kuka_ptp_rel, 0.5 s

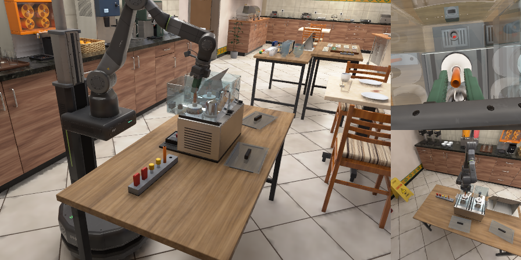R joints -20 34 75 5 84 19, 523 115 310, -24 0 -97, 1 100 0, 26. Torso joints 455. Base. Camera 1081 -1108 714, -37 83 -42, 91 42 4

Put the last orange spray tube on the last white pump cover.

PTP_REL {A1 3.80, A2 -6.12, A3 -2.68, A4 -1.67, A5 6.92, A6 -3.00}
GRIP(35.8)
